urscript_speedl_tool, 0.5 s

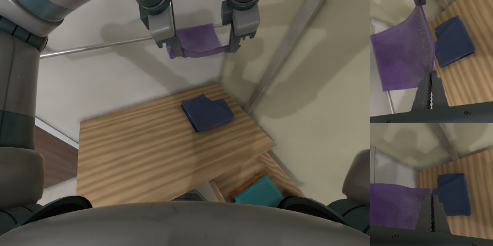R 164 194 460, 22 82 53, 12 52 -85, 3. L -20 196 434, 22 82 53, 12 52 -85, 4. Base. Head 0 54. Camera 1482, 0 82 58, 100 0 0

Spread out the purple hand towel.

speedl(in_tool([-0.026, 0.117, -0.085, -0.36, 0.00, -0.01]), a=5) # right
rq_move(254) # right
speedl(in_tool([-0.027, 0.098, -0.076, -0.35, -0.01, 0.00]), a=5) # left
rq_move(255) # left
set_base([0.000, 0.000, 0.000])
set_head([0.00, 0.00])
